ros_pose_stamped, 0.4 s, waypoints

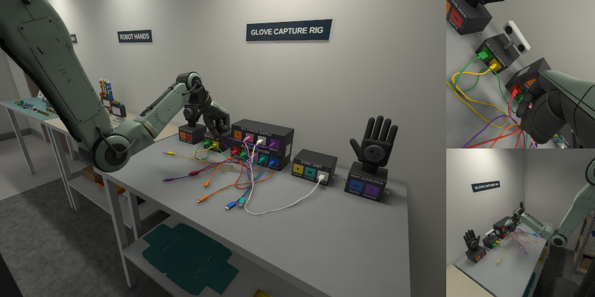R 619 -45 127, -3 -28 -96, 100 4 -5, 0, tips 14 59 126, 28 49 124, 8 54 75, -14 52 67. Base. Camera -71 -559 467, 75 53 -40, 58 -81 1
pose: {position: {x: 0.6186, y: -0.0450, z: 0.1273}, orientation: {x: 0.681, y: 0.718, z: -0.116, w: 0.086}}
gripper: {position: 0.0000}
thumb: {thumb_x: 0.0137, thumb_y: 0.0591, thumb_z: 0.1260}
index: {index_x: 0.0276, index_y: 0.0493, index_z: 0.1240}
middle: {middle_x: 0.0081, middle_y: 0.0540, middle_z: 0.0755}
ring: {ring_x: -0.0136, ring_y: 0.0515, ring_z: 0.0671}
base: {forward: 0.0000, left: 0.0000, turn_left: 0.000}

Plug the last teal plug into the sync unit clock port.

pose: {position: {x: 0.6163, y: -0.0589, z: 0.1773}, orientation: {x: 0.681, y: 0.718, z: -0.115, w: 0.086}}
gripper: {position: 0.0003}
thumb: {thumb_x: 0.0234, thumb_y: 0.0634, thumb_z: 0.1226}
index: {index_x: 0.0280, index_y: 0.0493, index_z: 0.1235}
middle: {middle_x: 0.0081, middle_y: 0.0534, middle_z: 0.0758}
ring: {ring_x: -0.0136, ring_y: 0.0508, ring_z: 0.0676}
